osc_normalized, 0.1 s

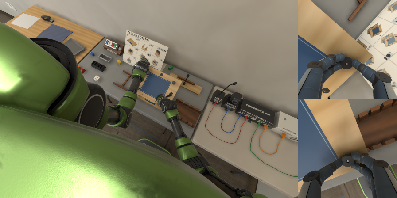R 471 123 888, 33 -1 -94, -33 -94 -10, 16, tips 0 -18 143, 12 17 146, -12 14 145. L 634 362 947, 34 0 -94, 77 57 28, 16, tips 0 17 144, 12 -14 145, -12 -17 145. Base. Camera 87 32 1792, 35 20 -91, 50 -87 0

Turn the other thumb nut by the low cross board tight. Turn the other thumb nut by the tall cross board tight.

[0.003, 0.002, 0.003, -0.001, -0.001, 0.012, 0.97, 0.000, -0.075, 0.038, 0.000, 0.072, 0.034, 0.000, 0.059, 0.028, 0.000, 0.000, 0.000, -0.007, -0.001, 0.014, 0.97, 0.000, 0.072, 0.038, 0.000, -0.059, 0.028, 0.000, -0.062, 0.028, 0.000, 0.000, 0.000]
